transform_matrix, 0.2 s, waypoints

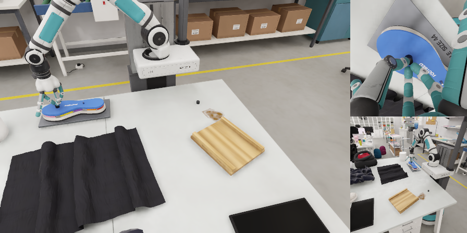R 140 -536 96, 0 0 -100, 24 97 0, 6, tips 0 -10 146, 113 -37 129, 7 9 147, -7 9 147, -109 -36 133. Base. Camera 1130 -211 765, -72 22 -66, 28 96 2
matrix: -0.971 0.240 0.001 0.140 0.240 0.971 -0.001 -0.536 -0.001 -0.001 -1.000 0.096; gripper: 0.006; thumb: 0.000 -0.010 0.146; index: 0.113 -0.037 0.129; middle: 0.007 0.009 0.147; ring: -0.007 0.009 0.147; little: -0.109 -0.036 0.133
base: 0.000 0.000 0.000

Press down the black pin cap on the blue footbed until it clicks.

gripper: 0.000; thumb: 0.000 -0.006 0.147; index: 0.113 -0.036 0.129; middle: 0.004 0.006 0.147; ring: -0.004 0.006 0.147; little: -0.112 -0.036 0.129
